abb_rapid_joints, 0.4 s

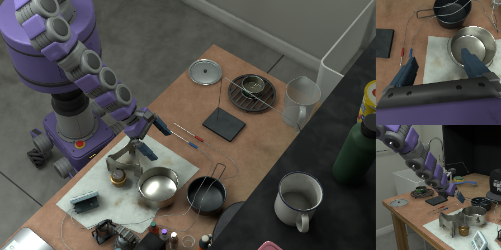R joints -10 15 33 26 -1 -1 103, 647 -13 986, 60 28 -75, 42 -91 0, 94. Torso joints 198. Base. Camera 1352 -549 2306, -43 40 -81, 66 75 2
MoveAbsJ [-10.3,15.0,33.4,25.6,-0.8,-0.6,103.2], vmax, fine, tool0;
g_MoveTo 93.7;
Set_torso [197.6];
Set_base [0.0,0.0,0.0];

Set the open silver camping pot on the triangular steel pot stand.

MoveAbsJ [-18.6,17.6,35.9,17.9,18.5,6.6,87.6], vmax, fine, tool0;
Set_torso [196.7];
Set_base [0.0,-0.1,0.0];
